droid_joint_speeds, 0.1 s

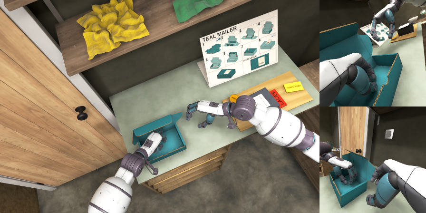R joints 64 35 -44 102 70 -50 14, 733 10 123, -4 53 -84, 79 53 30, 45, tips 21 25 153, 30 91 155, 6 91 155. L joints 78 62 -75 106 71 -27 7, 711 205 27, 15 -24 -96, -76 59 -27, 11, tips 21 -44 153, 30 -75 154, 6 -75 154. Torso joints 485. Base. Camera 335 149 1200, 44 0 -90, -29 -95 -15

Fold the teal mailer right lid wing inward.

[-0.10, -0.20, 0.17, -0.43, 0.36, 0.29, -0.16, 0.62, 0.000, 0.000, 0.000, 0.000, 0.000, 0.000, 0.000, 0.000, 0.000, 0.00, 0.01, 0.00, 0.01, -0.01, 0.00, 0.01, 0.75, 0.007, 0.012, -0.002, 0.000, 0.000, 0.000, 0.000, 0.000, 0.000, 0.000, 0.000, 0.000, 0.00]
